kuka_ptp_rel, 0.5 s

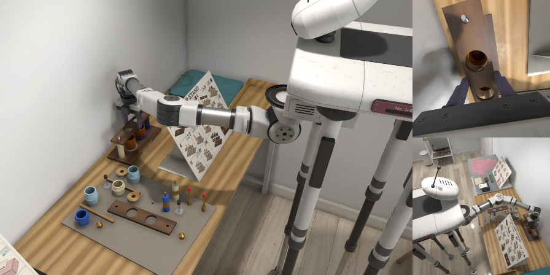R joints -16 94 104 63 79 80 52, 868 -164 121, -1 0 -100, -99 13 1, 57. Torso joints 685. Base. Camera 217 1004 1126, 20 -74 -64, -96 -28 1

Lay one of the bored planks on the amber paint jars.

PTP_REL {A1 -0.01, A2 0.01, A3 0.00, A4 0.09, A5 0.02, A6 -0.01, A7 -0.07}
GRIP(67.0)
